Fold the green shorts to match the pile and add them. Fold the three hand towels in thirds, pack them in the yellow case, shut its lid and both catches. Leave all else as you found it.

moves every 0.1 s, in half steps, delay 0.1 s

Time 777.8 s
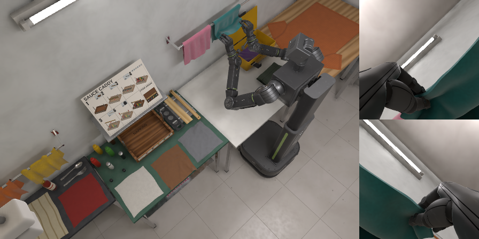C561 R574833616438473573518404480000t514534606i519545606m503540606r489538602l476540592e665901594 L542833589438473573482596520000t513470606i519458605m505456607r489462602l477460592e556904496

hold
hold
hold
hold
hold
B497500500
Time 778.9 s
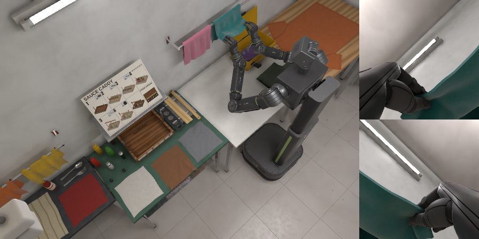C561 R584832604437474573517403480000t514534606i519545606m503540606r489538602l476540592e675901582 L552832576437474573482596520000t513470606i519458605m505456607r489462602l477460592e566905483

B437502501
B437503501
B440503501
B446502500
B455502500
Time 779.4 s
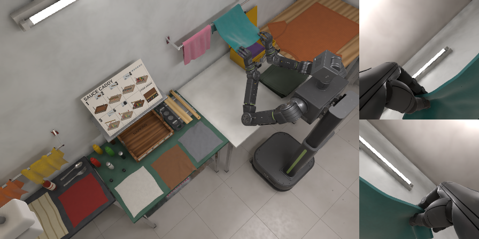C561 R603832578437474573517404480000t514534606i519545606m503540606r489538602l476540592e694901558 L571832550437473573482596520000t513470606i519458605m505456607r489462602l477460592e585904459

B467502500
B481501500
hold
hold
hold
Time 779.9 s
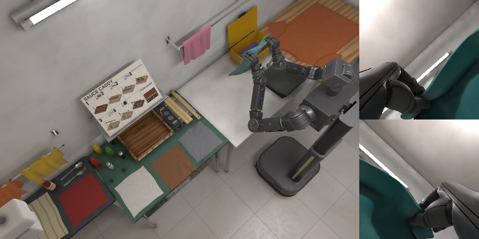C561 R609832571437474573517403480000t514534606i519545606m503540606r489538602l476540592e699901550 L576832544437474573483596520000t513470606i519459605m505456607r489462602l477460592e591904451

hold
hold
hold
hold
hold
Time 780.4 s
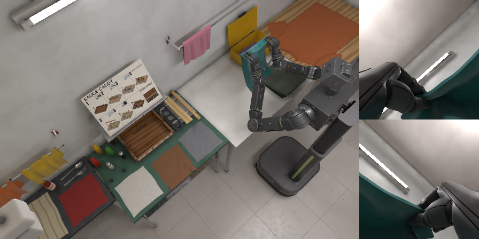C561 R609832571437474573517403480000t514534606i519545606m503540606r489538602l476540592e699901550 L577832543437473573482596520000t513470606i519459605m505456607r489462602l477460592e591904451

hold
hold
hold
hold
hold
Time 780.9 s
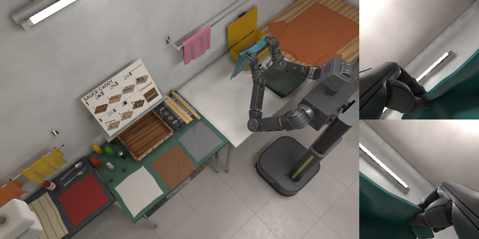C561 R609832571437474573517403480000t514534606i519545606m503540606r489538602l476540592e699901550 L577832544437474573482596520000t513470606i519459605m505456607r489462602l477460592e591904451

hold
hold
hold
hold
hold
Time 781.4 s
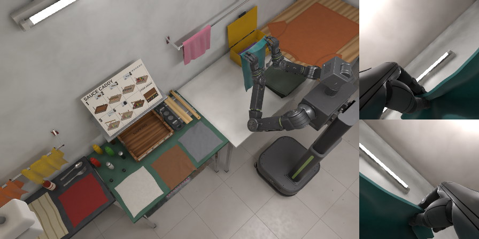C561 R609832571437474573517403480000t514534606i519545606m503540606r489538602l476540592e699901550 L577832544437474573482596520000t513470606i519459605m505456607r489462602l477460592e591904451

hold
hold
hold
hold
hold
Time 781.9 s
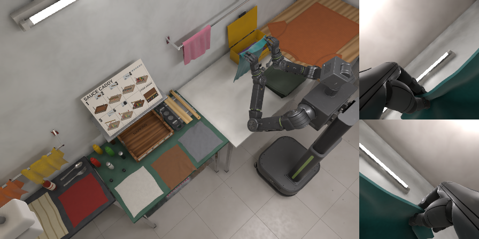C561 R609832571437474573517403480000t514534606i519545606m503540606r489538602l476540592e699901550 L577832544437474573482596520000t513470606i519459605m505456607r489462602l477460592e591904451

hold
hold
hold
hold
hold
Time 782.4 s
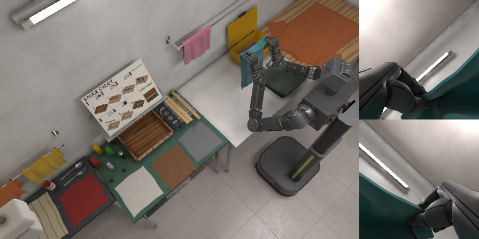C561 R609832571437474573517403480000t514534606i519545606m503540606r489538602l476540592e699901550 L577832544437474573482596520000t513470606i519459605m505456607r489462602l477460592e591904451

hold
hold
hold
hold
hold
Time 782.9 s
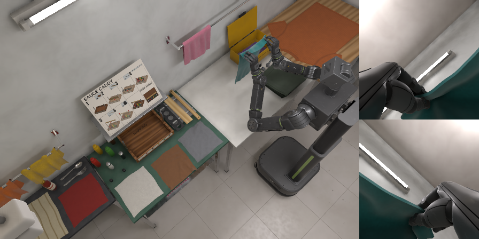C561 R609832571437474573517403480000t514534606i519545606m503540606r489538602l476540592e699901550 L577832544437474573482596520000t513470606i519459605m505456607r489462602l477460592e591904451

hold
hold
hold
hold
hold
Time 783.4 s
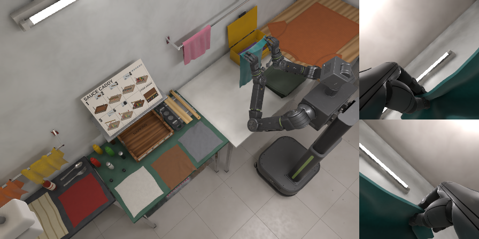C561 R609832571437474573517403480000t514534606i519545606m503540606r489538602l476540592e699901550 L577832544437474573482596520000t513470606i519459605m505456607r489462602l477460592e591904451

hold
hold
hold
hold
hold
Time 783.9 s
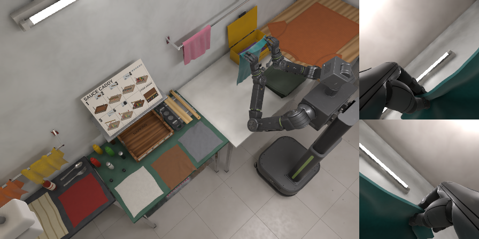C561 R609832571437474573517403480000t514534606i519545606m503540606r489538602l476540592e699901550 L577832544437474573482596520000t513470606i519459605m505456607r489462602l477460592e591904451

hold
hold
hold
hold
hold
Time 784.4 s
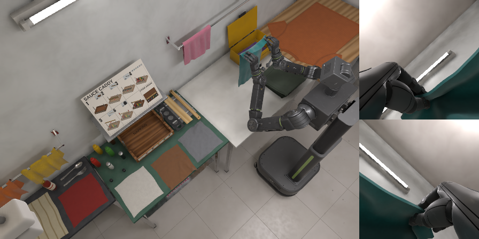C561 R609832571437474573517403480000t514534606i519545606m503540606r489538602l476540592e699901550 L577832544437474573482596520000t513470606i519459605m505456607r489462602l477460592e591904451

hold
hold
hold
hold
hold
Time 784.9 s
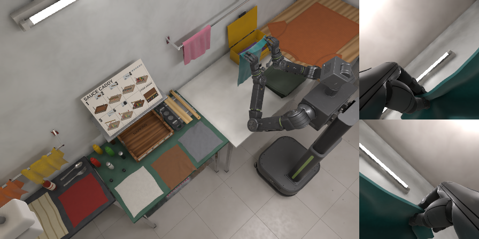C561 R609832571437474573517403480000t514534606i519545606m503540606r489538602l476540592e699901550 L577832544437474573482596520000t513470606i519459605m505456607r489462602l477460592e591904451

hold
hold
hold
hold
hold
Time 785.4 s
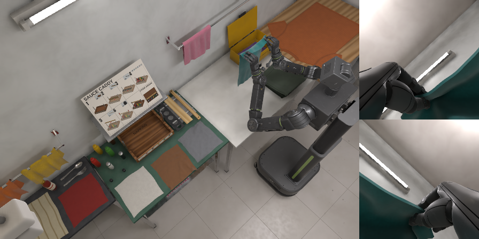C561 R609832571437474573517403480000t514534606i519545606m503540606r489538602l476540592e699901550 L577832544437474573482596520000t513470606i519459605m505456607r489462602l477460592e591904451

hold
hold
hold
hold
hold
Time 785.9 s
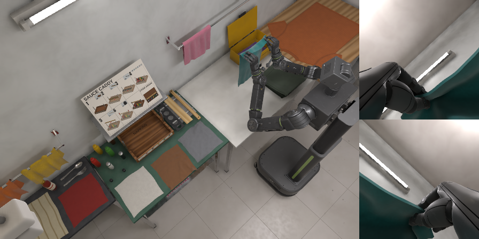C561 R609832571437474573517403480000t514534606i519545606m503540606r489538602l476540592e699901550 L577832544437474573482596520000t513470606i519459605m505456607r489462602l477460592e591904451

hold
hold
hold
hold
hold
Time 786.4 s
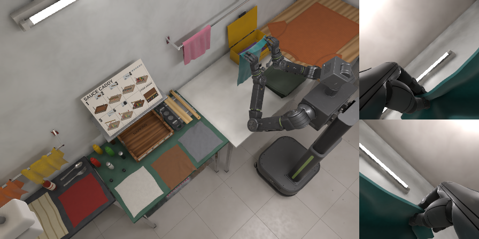C561 R609832571437474573517403480000t514534606i519545606m503540606r489538602l476540592e699901550 L577832544437474573482596520000t513470606i519459605m505456607r489462602l477460592e591904451

hold
hold
hold
hold
hold
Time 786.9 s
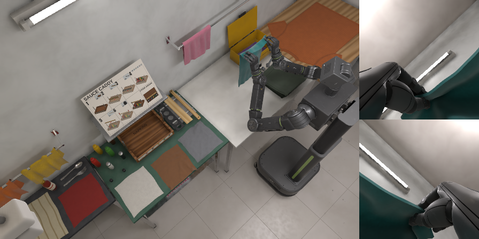C561 R609832571437474573517403480000t514534606i519545606m503540606r489538602l476540592e699901550 L577832544437474573482596520000t513470606i519459605m505456607r489462602l477460592e591904451

hold
hold
hold
hold
hold
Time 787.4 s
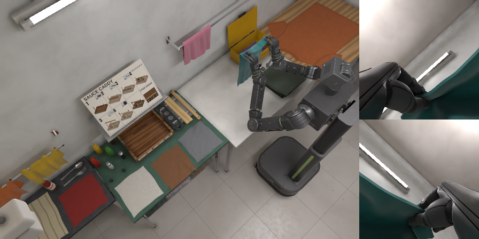C561 R609832571437474573517403480000t514534606i519545606m503540606r489538602l476540592e699901550 L577832544437474573482596520000t513470606i519459605m505456607r489462602l477460592e591904451

hold
hold
hold
hold
hold
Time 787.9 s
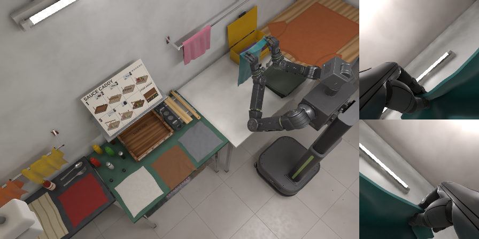C561 R609832571437474573517403480000t514534606i519545606m503540606r489538602l476540592e699901550 L577832544437474573482596520000t513470606i519459605m505456607r489462602l477460592e591904451

hold
hold
hold
hold
hold
hold
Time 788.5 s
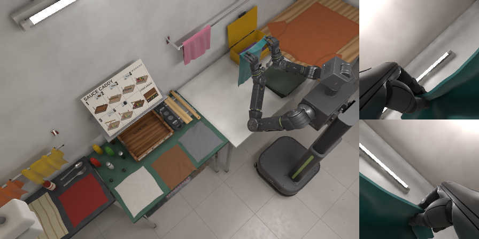C561 R609832571437474573517403480000t514534606i519545606m503540606r489538602l476540592e699901550 L577832544437474573482596520000t513470606i519459605m505456607r489462602l477460592e591904451

hold
hold
hold
R490504509493500495500 L490500509493500495500
R479508520487500489500 L479502520487500489500
R470512527483500484500 L470504527483500484500
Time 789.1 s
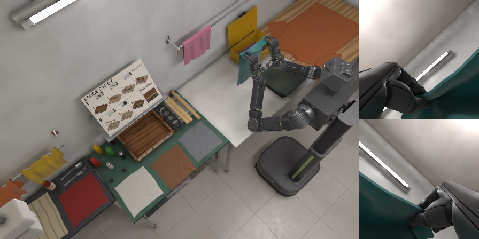C561 R607833573437478574515403483000t514534606i519545606m503540606r489538602l476540592e698901550 L575833545437477574485597517000t513470606i519459605m505456607r489462602l477460592e591904452

R467514528481500484500 L467504530481500482500
R467514528481500484500 L467502530479500483500
R467514528479500483500 L467504530480500481500
R465518529478500480500 L465510529478500480500
R462526530475500477500 L463518528474500479500
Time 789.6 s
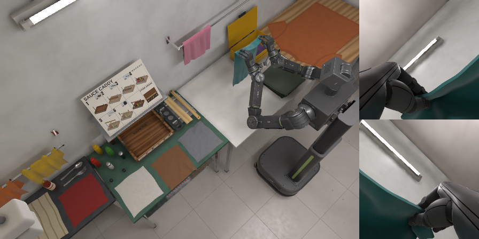C561 R600837579435496576503400497000t514534606i519544606m503540606r489538602l476540592e693900549 L567835552435496576498600503000t513470606i519459605m505456607r489462602l477460592e590901456

R460530529473500476500 L461524528472500478500
R461530528473500476500 L461528528473500476500
R461530528473500476500e474474511 L461528528473500476500e467462506
R461530528473500476500e473470513 L460528529471500476500
R460532529471500476500e471468512 L460526529471500476500
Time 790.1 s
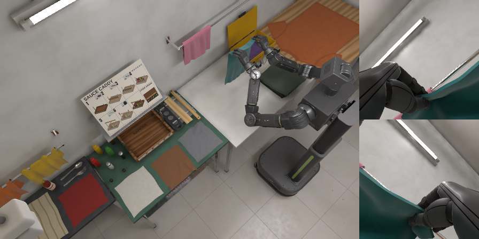C561 R591844586437521574486402516000t514534606i519544606m503540606r489538602l476540592e688895551 L559841558436522574514598484000t513470606i519459605m505456607r489462602l477460592e584895458

R460532529471500476500e470466512 L458526529471500476500
R460532529471500476500 L458526529473500476500
R462532530472500478500 L460526529472500478500
R466532525476500480500 L466528525478500480500
R475532520481500484500 L473532519481500484500
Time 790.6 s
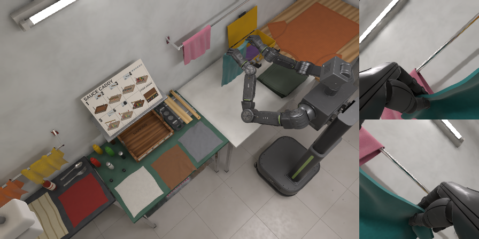C561 R582852592442546568470411535000t514534606i519544606m503540606r489538602l476540592e682889552 L550848565442546567530589465000t513470606i519458605m505456607r489462602l477460592e579886461

R478534517484500487500 L479534515484500485500
R480534513485500488500 L481534514485500488500
R480536513485500488500 L480536513485500488500
R480536513485500488500 L479536515485502488500
R479536515487500489500 L479534515487502489500
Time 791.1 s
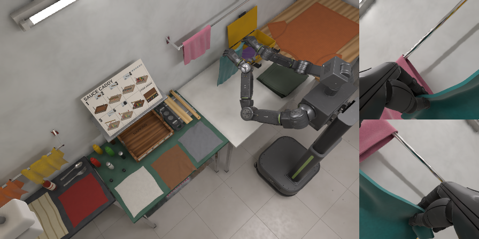C561 R577860595447558562462419544000t514534606i519544606m503540606r489538602l476540592e678886551 L545857568447558562538581456000t513470606i519458605m505456607r489462602l477460592e579884463

R482534512487500490500 L482532512487500489500
R495530502488500491500 L493528502488500491500
R508522490490500492500 L506524490490500494500
R516516481494500493500 L517518479493500495500
R520514476493500495500 L520516476493500495500
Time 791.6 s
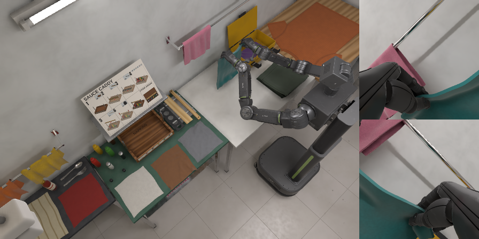C561 R576867596451566557457425550000t514534606i519544606m503540606r489538602l476540592e677886551 L543863568451566557543575450000t513470606i519458605m505456607r489462602l477460592e578884462

R522516477493500495500e514510503 L522514477494500493500
R521514478493500495500 L520514478493500495500
R515512484 L515510484
hold
hold
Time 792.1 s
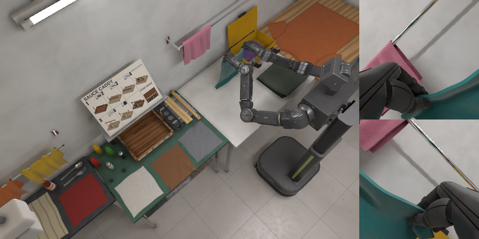C561 R579870592453569555455428553000t514534606i519544606m503540606r489538602l476540592e679888551 L547866564453569555545572447000t513470606i519458605m505456607r489462602l477460592e578886459

hold
hold
hold
hold
hold
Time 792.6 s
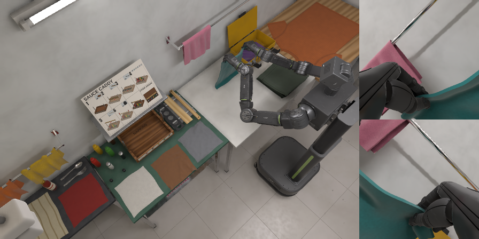C561 R579870592453569555455428553000t514534606i519544606m503540606r489538602l476540592e679888551 L547866564453569555545572447000t513470606i519458605m505456607r489462602l477460592e578886459

R514512486497500497500 L514514486497500497500e497502490
R523528475494500493500 L524528473494500493500
R532540463490500492500 L532540463490500492500
R535544460488500491500 L533544459488500491500
R535544460488500491500 L534544462488500491500
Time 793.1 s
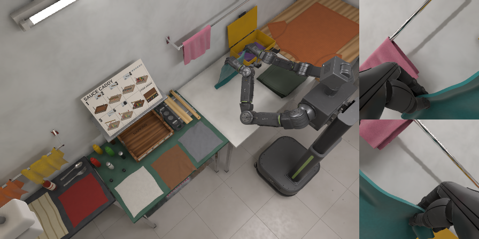C561 R583876587456573552452432556000t514534606i519544606m503540606r489538602l476540592e683892550 L551871559456573552548568444000t513470606i519458605m505457607r489462602l477460592e578888455

R534546462488500491500 L534546462487500489500m499510495
R534546462489500489500 L534546462487500489500
R534546462487500489500 L534546462487500490500
R534546462487500489500 L535546460488500491500
R534546462487500490500 L533544459488500491500
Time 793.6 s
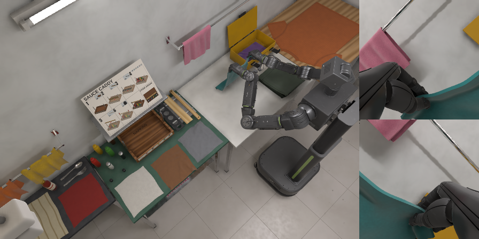C561 R590886579461580545448441561000t514534606i519544606m503540606r489538602l476540592e688899547 L558882551461580545552560439000t513470606i519458605m505457607r489462602l477460592e579893449

R533544461488500491500e523522490 L533546461488500491500
R533544459488500491500e523522490 L534546462489500489500e502514473
R533546459489500489500e522520489 L534546462489500489500
R534546462489500489500 L534544462488500491500
R534546462489500489500 L534544462488500491500
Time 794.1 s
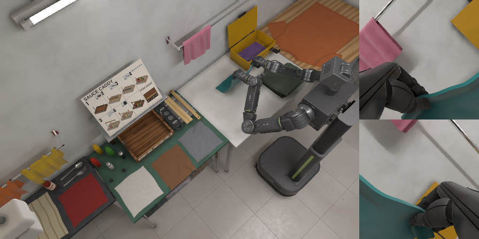C561 R597896571467586538444449565000t514534606i519544606m503540606r489538602l476540592e693904544 L565892543467586539556551435000t513470606i519458605m505457607r489462602l477460592e580896442

R534546462488500491500 L533546461488500491500
R533546459488500491500e517536462 L535546460488500491500
R533546459490500492500e512548438 L535546460488500491500
R533546459490500492500e508552419 L535546460488500491500
R534546462491502490500e510548416 L533546461488500491500
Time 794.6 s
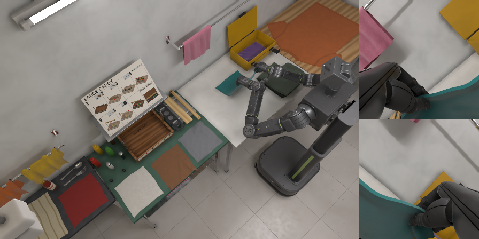C561 R604906563472591532441458569000t514534606i519544606m503540606r489538602l476540592e697912535 L572902535473591532559542431000t513470606i519458605m505457607r489462602l477460592e582900436

R534546462490502492500e513540419 L533546461490500492500
R534546462490502492500e514536426 L534546462490500492500
R534546462490500492500e518530432 L534546462490500492500
R534548462491500490500e519526436 L534546462488500491500
R534546462490500492500e521522442 L534546462488500491500e503502471
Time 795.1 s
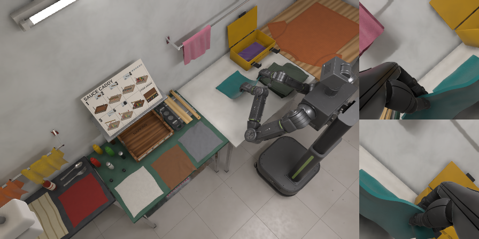C561 R611916555478594525439466572000t514534606i519544606m503540606r489538602l476540592e701919520 L579912527478594526561534429000t513470606i519458605m505457607r489462602l477460592e584903429

R533546461490500492500e523518447 L534546462488500491500e476476473
R533546461490500492500e525516452 L534546462490500492500e456450476
R532544463490500492500e525512458 L532542463490500492500e449442482
R524532473 L522532472e464458488
R515516484495500496500 L512516485495500496500
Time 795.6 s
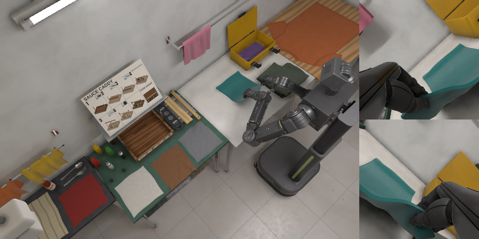C561 R617925547483597519437475573000t514534606i519544606m503540606r489538602l476540592e706923510 L585921519483597519563526427000t513470606i519458605m505457607r489462602l477460592e578895424

hold
hold
L503498499
hold
R498500506498500499500 L499498504498500499500
R490502515497500497500e475496492 L490500515495500496500
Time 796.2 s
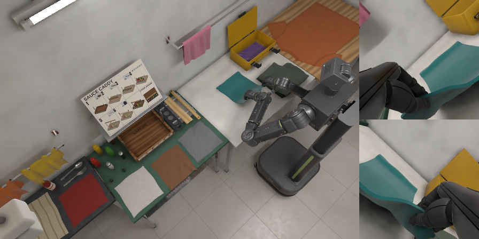C561 R618926546484597518437476574000t514534606i519544606m503540606r489538602l476540592e706923510 L586922519484597519563524426000t513470606i519459605m505457607r489462602l477460592e577894424

R482504525494500493500e460492486 L482502525494500493500
R476504529492500493500e449490482 L475504531492500493500
R476504529490500492500e446488485 L475504531490500492500
R477504530490500492500e445488487 L475504531490500492500
R480504529491500494500e450488491 L476506533490500492500
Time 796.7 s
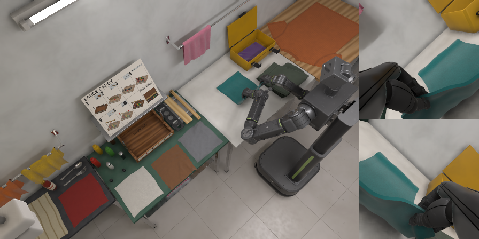C561 R614927551488598514436482575000t514534606i519544606m503540606r489538602l476540592e699921507 L582923523488598514564518425000t513471606i519459605m505457607r489462602l477460592e576894428

R485504522493500495500e463490496 L473510535490500492500
L477512530492500493500
R498500506 L486508518
hold
hold
